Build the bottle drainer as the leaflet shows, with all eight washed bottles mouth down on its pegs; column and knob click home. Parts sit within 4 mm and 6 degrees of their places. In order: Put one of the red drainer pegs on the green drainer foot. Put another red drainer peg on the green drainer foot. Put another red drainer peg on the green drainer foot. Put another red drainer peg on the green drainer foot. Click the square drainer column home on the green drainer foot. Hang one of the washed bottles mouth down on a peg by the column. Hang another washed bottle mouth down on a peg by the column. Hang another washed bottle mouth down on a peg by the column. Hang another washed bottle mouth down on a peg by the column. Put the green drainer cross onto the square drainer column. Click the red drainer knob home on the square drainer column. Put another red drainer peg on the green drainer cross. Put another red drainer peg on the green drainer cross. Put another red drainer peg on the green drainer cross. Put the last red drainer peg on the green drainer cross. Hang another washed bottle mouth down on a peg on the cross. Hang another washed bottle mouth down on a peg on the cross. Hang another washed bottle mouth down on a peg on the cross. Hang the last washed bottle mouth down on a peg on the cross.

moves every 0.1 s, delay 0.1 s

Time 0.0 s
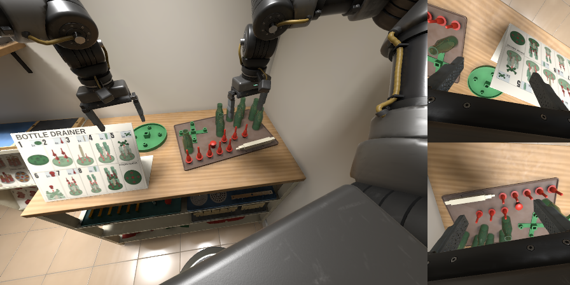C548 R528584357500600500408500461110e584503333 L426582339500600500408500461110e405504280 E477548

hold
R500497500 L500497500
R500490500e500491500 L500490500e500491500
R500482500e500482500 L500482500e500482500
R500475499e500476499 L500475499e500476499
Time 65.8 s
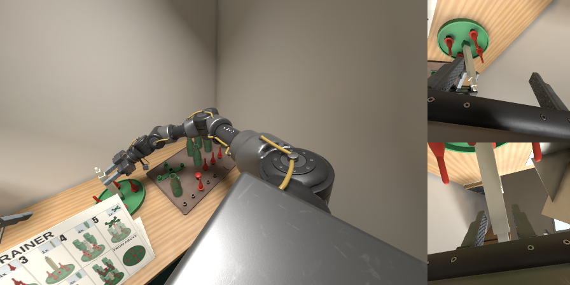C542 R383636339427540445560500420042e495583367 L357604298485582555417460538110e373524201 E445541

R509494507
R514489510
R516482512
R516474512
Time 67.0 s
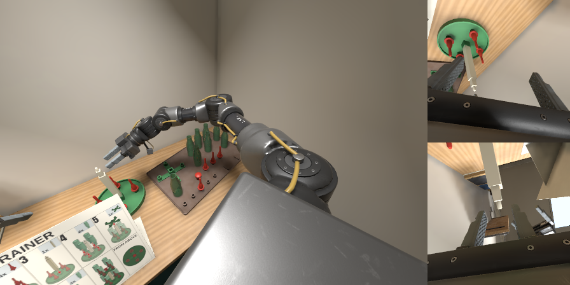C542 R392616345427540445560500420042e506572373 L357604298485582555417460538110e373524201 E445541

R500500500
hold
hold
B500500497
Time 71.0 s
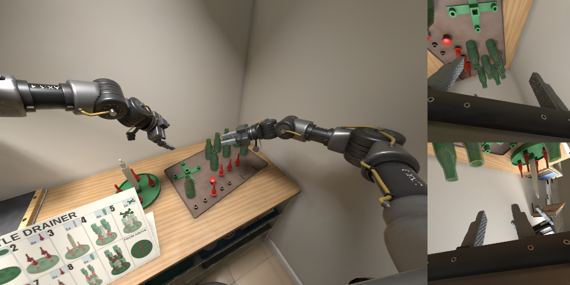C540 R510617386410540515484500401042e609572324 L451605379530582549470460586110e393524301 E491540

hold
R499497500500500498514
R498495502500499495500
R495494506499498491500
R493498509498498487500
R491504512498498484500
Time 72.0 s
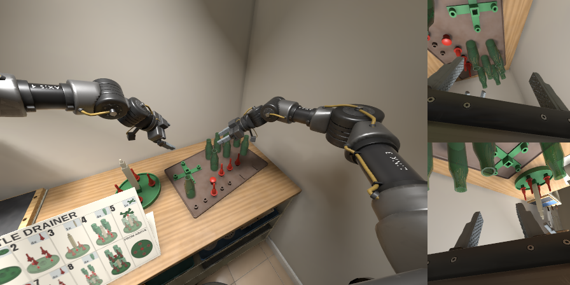C540 R505624393431572507490501400056e586558334 L451605379530582549470460586110e393524300 E491540

R499534504498497482500
R498531502499498485500
R496526501499499489500
R495519500499499493500
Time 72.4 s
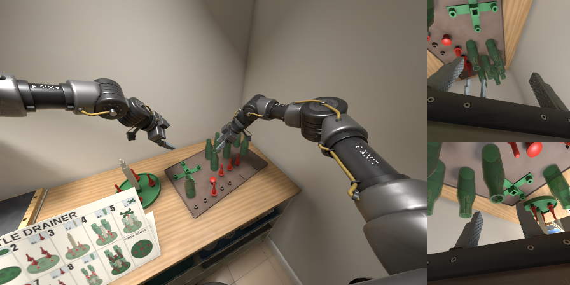C540 R504636394448585503494500400056e570558337 L451605379530582549470460586110e393524300 E491540

R496512500
R498506500
hold
hold
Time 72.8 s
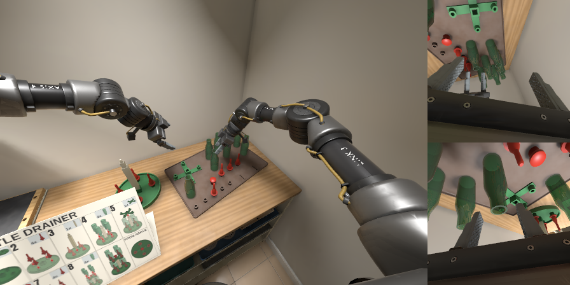C540 R503639395450587502494500400056e566560337 L451605379530582549470460586110e393524301 E491540

hold
R498503500
R495507500
R492514500501500500500
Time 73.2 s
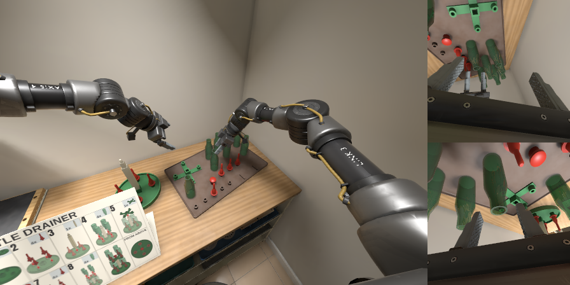C540 R503640395450587503494500400056e564561337 L451605379530582549470460586110e393524301 E491540

R490517501
R491516500
R494511501
R498506500
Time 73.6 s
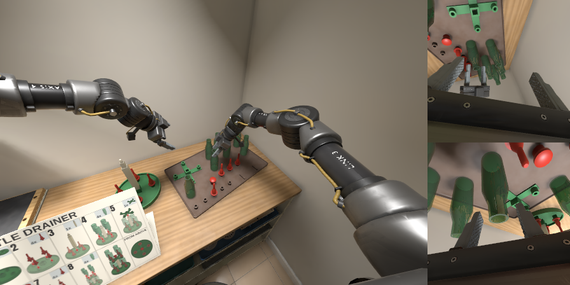C540 R499646395450587503494500400056e560565337 L451605379530582549470460586110e393524300 E491540

hold
hold
R500499500500500500460
R500499500500500500460
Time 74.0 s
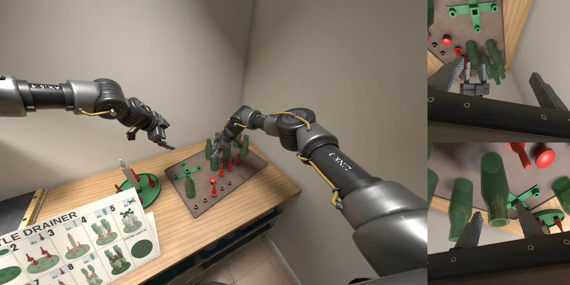C540 R499647395450587503494501400056e560566337 L451605379530582549470460586110e393524301 E491540

R499500500500500500460
R500500500500500500460
hold
hold
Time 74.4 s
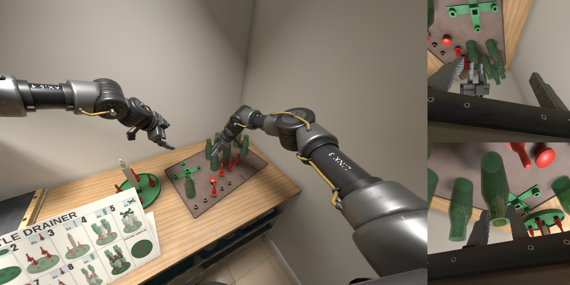C540 R499647395450587503494500400030e560566337 L451605379530582549470460586110e393524301 E491540

R500499500 L500499500500500500466
R500495500 L500497499501501499500
R500489500 L499493497503503498500
R499479499500500501500 L496486493505506496500
R498469497500500503500 L494481488507508494500
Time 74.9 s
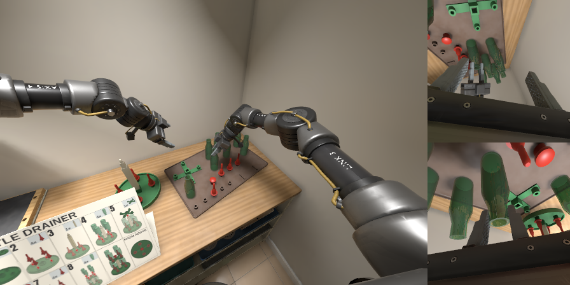C541 R498645395450587503494500400030e561563336 L451603378533580550472458586081e389524298 E491540

R495459494499500508500e524479499 L492477483509511492500
R493456491498500512500e530482498 L490476480511513491500
R491456489497500516500e534488497 L488477478512513491500
R489457486497500519500e538499496 L486481475511513491500
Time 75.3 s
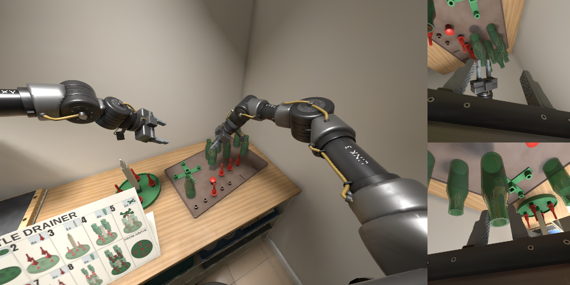C540 R496629392440580502494498400030e572556336 L447594372549569554480449584076e373527287 E491540

R486459482497500520500e538507495 L486484474511514490500
R485461478497499520500e535511493 L486486473511514490500
R483464475497499520500e532516493 L485489471511514490500
R481465473497500521500e530520492 L483490470511513490500
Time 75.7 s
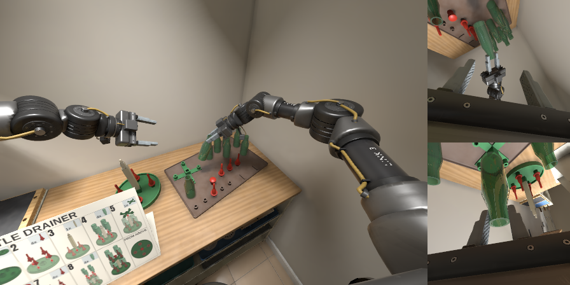C540 R490612385420561499496493400030e587560334 L442588361567552552488438578076e357535273 E491540

R480468471496500521500 L483491470511513490500
R480469469497499521500 L484492470511514491500
R480473468497499521500 L484495470511514491500
R479476467497500521500 L483496470511514490500
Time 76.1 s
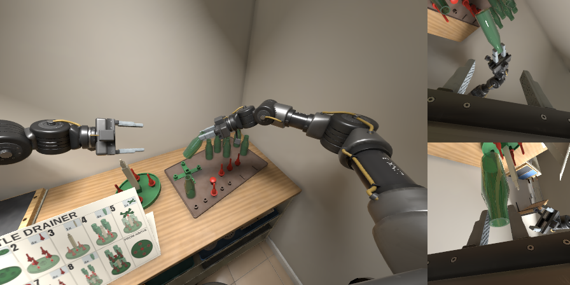C540 R482599373407536497499488401030e596570330 L435584348582535545493428569076e348544260 E491540

R479478466496500521500 L482497470511514490500
R478479465497499521500 L482498469511513491500e491516480
R478482465497499521500 L483501469511513491500e493515483
R478484464497500521500 L483504470511513490500e495517486
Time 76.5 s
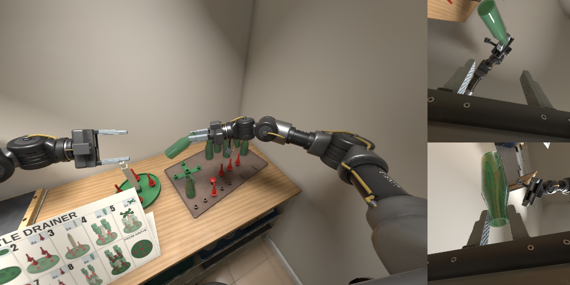C540 R472589357400503495504483402030e597585326 L426583334594515531495417556076e344551250 E491540

R479486464497500520500 L485507474510512491500
R479488463497500520500 L488508478509511493500
R480492464497499520500 L492506485506508495500
R481494465497499520500e475543484 L496504491504505497500
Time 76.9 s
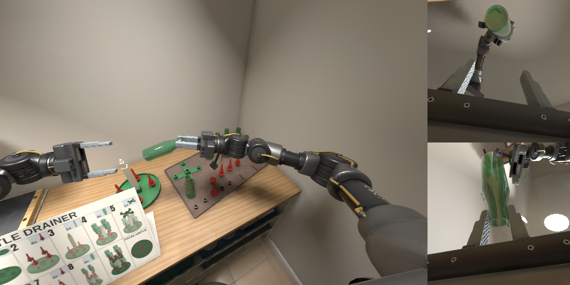C540 R464585344402478496508481402030e591603321 L421586325598502518494412546076e343557247 E491540

R483498468497500519500e474539484 L499502496
R486500473497500516500e475534483 L500501499500501499500
R490502480498500511500e481525486
R494501488499500507500
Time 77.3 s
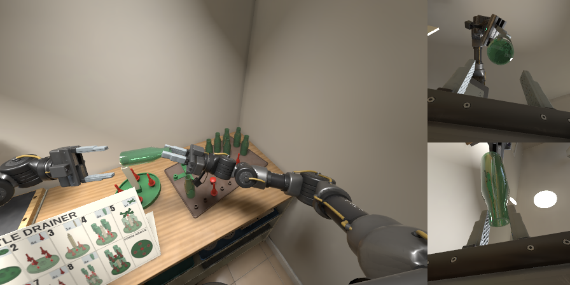C540 R458584332411455497514479403030e581617315 L421587324599500515493411545076e343558248 E491540

R498502495500500504500
R500500498
hold
R500499500
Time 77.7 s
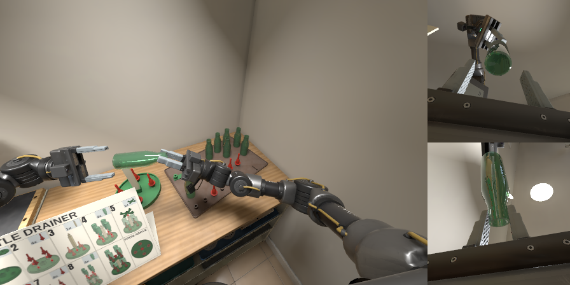C540 R456585329413451497515480403030e580619313 L421587324599500515493411545076e343558248 E491540

L501499499
L503499500
L507500501
L514500502
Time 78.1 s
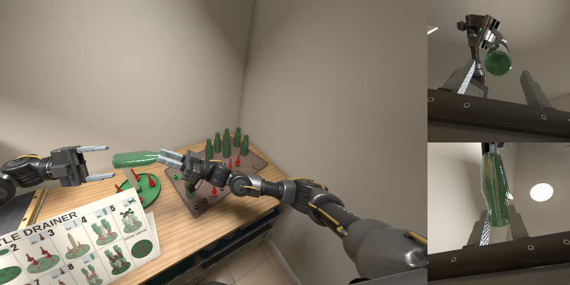C540 R456585330413451497515480403030e580618314 L422586324599500515493411545076e343558249 E491540

L520500502
L523500502
L523501503
L517501502
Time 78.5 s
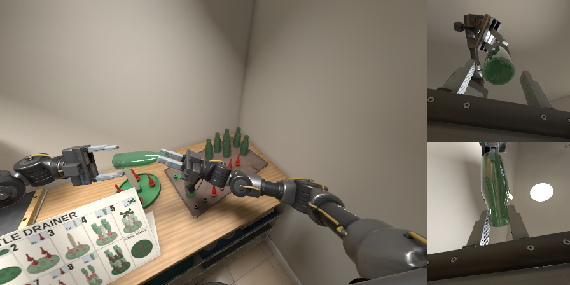C540 R456585330413451497515480403030e579618314 L431587325599500515493411545076e344558253 E491540

L511500501
hold
hold
hold
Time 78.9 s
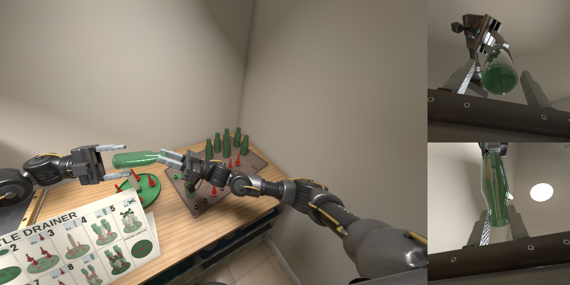C540 R456585330413451497515480403030e580618314 L433587325599500515493411545076e345558254 E491540

L500500500500500500460
L501500500500500500460
L501500500500500500460
L500499500500500500460
L500499500500500500460
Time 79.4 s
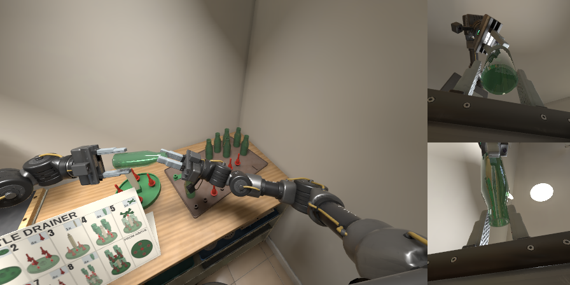C540 R456585330413451497515480403030e580618314 L433587326599500515493411545049e345558254 E491540

L500500500500500501490
R500500499500500500526 L500500500500500500490
L500500500500500500490
hold
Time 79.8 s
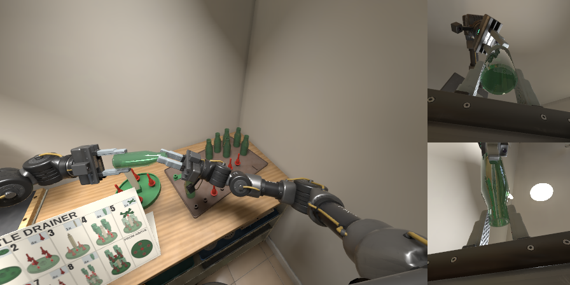C540 R456585330413451497514480403039e579618314 L433587326599500515493411545049e345558254 E491540

R501500500
hold
hold
R503500500 L498499499
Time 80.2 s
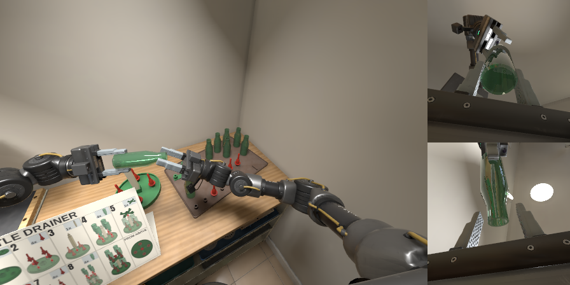C540 R457585330413451497514480403056e580618314 L433587326599500515493411545049e345558254 E491540

R508500501 L495499499500500501500
R515499503501500499500 L490498501499500503500e499493496
R522498505502499498500 L486496505499500506500
R523497508503497495500 L484495511498500510500
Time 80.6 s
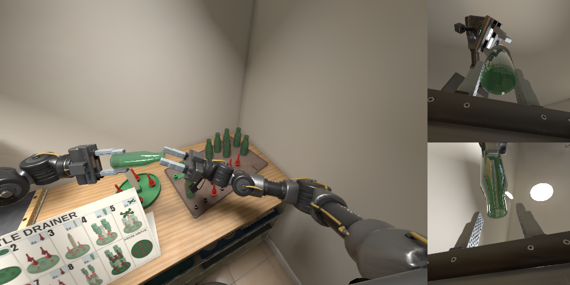C540 R461585331412452497514480403056e585617314 L430586326599503515496411546049e345556253 E491540

R517498511505495491500 L484495517497499515500e502481503
R510500515508494487500 L484497521497499518500
R505505518510493485500 L483499524496499519500
R502510518510493483500 L482502526496499520500e511473519
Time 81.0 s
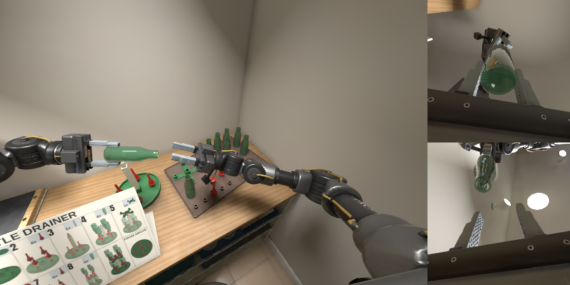C540 R467584336407466487519486403056e592604320 L423585333596525515515414549049e346546256 E491540

R502515517510493483500 L483504526496499520500e513476522
R502518515510493483500 L483506525496499520500e516477525
R502521514510492483500 L483507525496499520500
R502522513510492483500 L483508524496499520500
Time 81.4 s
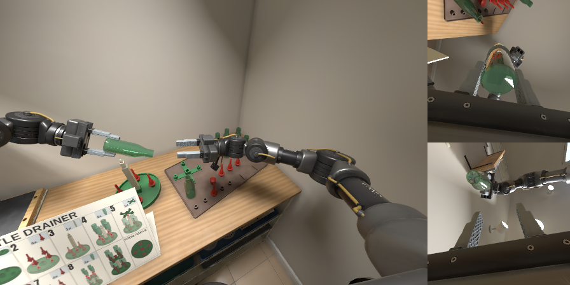C540 R468592343404494472528496404056e591589327 L415588345583555514539426555049e353536266 E491540

R503523512510493483500 L483510524496498520500e526476530
R503524510510493483500 L482512524496498520500e527483531
R503525508510493483500 L482514523496499520500e531486534
R502526507510493483500 L482515523496499520500e534488535
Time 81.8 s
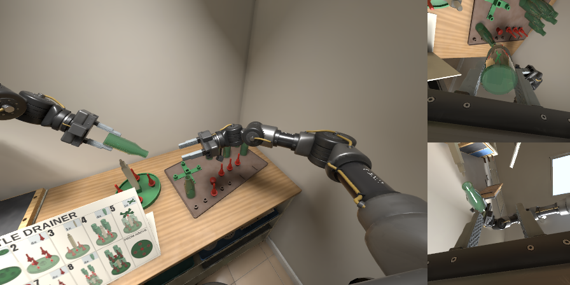C540 R469601347408518464536501407056e586575333 L408591353566574512555441560049e364527278 E491540

R503527507510493483500 L483517523496499520500e536492535
R503527507510492483500 L483519521496499521500e538497535
R503526506510492482500 L484520520496499521500e539502534
R504526505510493482500 L485522518496499521500e540508534
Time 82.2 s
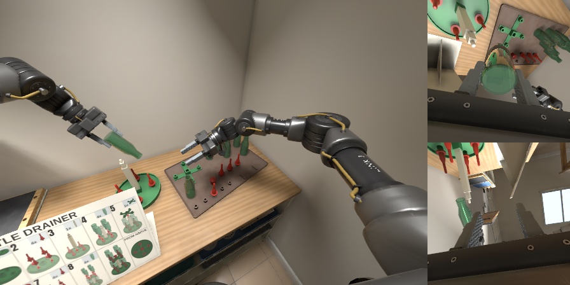C540 R470612350420543459547504412056e575563336 L401598362543590508568462563049e379525292 E491540

R504526504511493483500 L485524516496499520500e539512532
R504527504511493483500 L487527513496500520500e538515529
R504527504510493483500 L488529511496500519500e536519526
R504527503510493483500 L491529508497499516500
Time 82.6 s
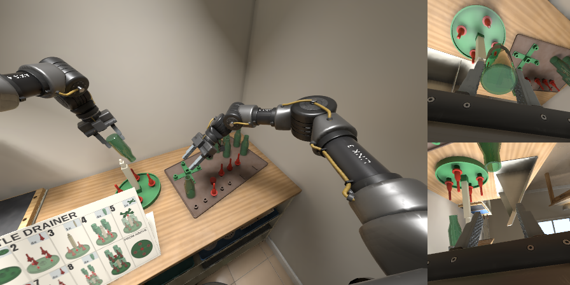C540 R472625352440569461557504418056e562554337 L394609369513599503575489566049e395531304 E491540

R504526503510493483500 L494528505498499513500
R502525501509493485500 L496523503499500508500
R499524499507495488500 L498517501499500504500
R498521497505497492500 L499509500
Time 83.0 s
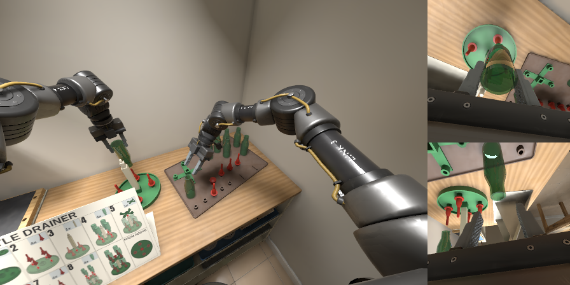C540 R473634353458583465565501424056e547550335 L392618371501600500575499567049e401537308 E491540

R497515496
R499509498501499499500 L501500500
hold
R500500499
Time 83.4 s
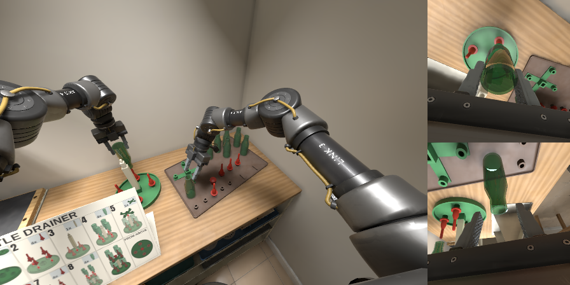C540 R472640352463587466567500425056e544552335 L392620371500600500575500567049e401538309 E491540

hold
hold
hold
hold
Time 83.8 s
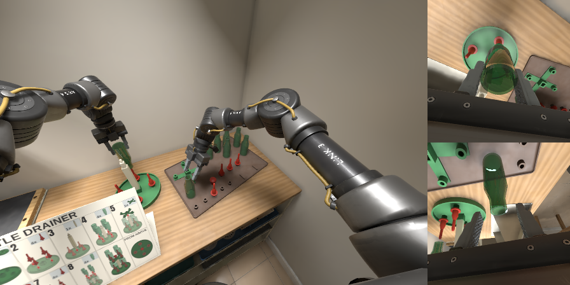C540 R472640352463587467567500425056e544552335 L393620371500600500575500567049e401538309 E491540

R501499500
hold
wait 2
R499503498 L500503499
R497508497 L500507499
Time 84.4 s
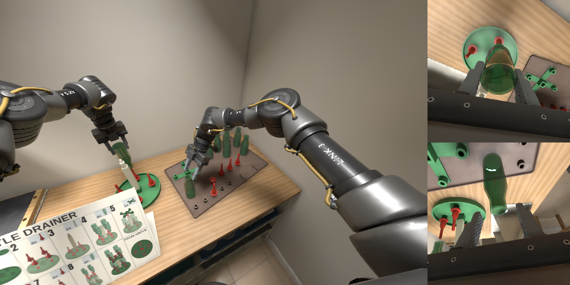C540 R472640352463587467567500425056e544552335 L392620371500600500575500567049e401538309 E491540

R494514494 L500515500
R492518493 L500520500
R492516493 L500525500e495520502
R495510496 L500525500
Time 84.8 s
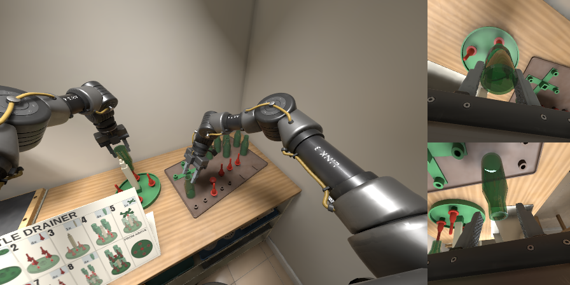C540 R469646350463586466567500425056e541556334 L392627371500600500575500567049e400544309 E491540

R498505498 L501526499
L501525500
L501523500501500500500
L501520500e499518501
